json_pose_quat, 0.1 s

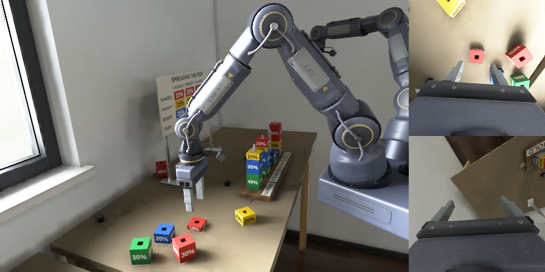R 578 -329 325, 17 2 -99, -11 99 0, 110. L 307 551 86, 0 0 -100, -56 83 0, 63. Base. Camera -318 910 493, 80 -52 -29, -56 -83 -6
{"right": {"position": [0.578, -0.329, 0.325], "rotation": [0.086, -0.057, 0.995, 0.003], "gripper": 0.110}, "left": {"position": [0.307, 0.551, 0.086], "rotation": [0.001, 0.294, -0.956, -0.001], "gripper": 0.063}, "base": [0.000, 0.000, 0.000]}

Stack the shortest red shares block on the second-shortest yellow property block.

{"left": {"position": [0.308, 0.550, 0.075]}}
